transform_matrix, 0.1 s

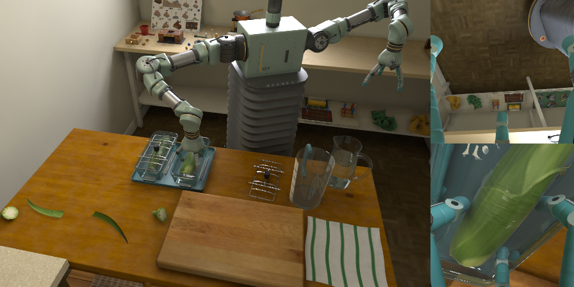R 356 -439 56, 0 0 -100, 42 91 0, 83, tips 0 -49 146, 42 25 147, -43 25 147. L 301 428 302, 0 0 -100, 0 -100 0, 142, tips 0 82 147, 71 -41 147, -71 -41 147. Base. Camera 1374 -588 1031, -74 18 -65, 24 97 0
right matrix: -0.905 0.424 0.000 0.356 0.424 0.905 -0.003 -0.439 -0.002 -0.003 -1.000 0.056; gripper: 0.083; thumb: 0.000 -0.049 0.146; index: 0.042 0.025 0.147; middle: -0.043 0.025 0.147
left matrix: 1.000 0.000 -0.002 0.301 0.000 -1.000 -0.001 0.428 -0.002 0.001 -1.000 0.302; gripper: 0.142; thumb: 0.000 0.082 0.147; index: 0.071 -0.041 0.147; middle: -0.071 -0.041 0.147
base: 0.000 0.000 0.000

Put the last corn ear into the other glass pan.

right matrix: -0.905 0.425 0.000 0.356 0.425 0.905 -0.003 -0.439 -0.001 -0.003 -1.000 0.056; gripper: 0.085; index: 0.045 0.025 0.146; middle: -0.045 0.025 0.147
left matrix: 1.000 0.000 -0.003 0.301 0.000 -1.000 -0.001 0.428 -0.003 0.001 -1.000 0.302
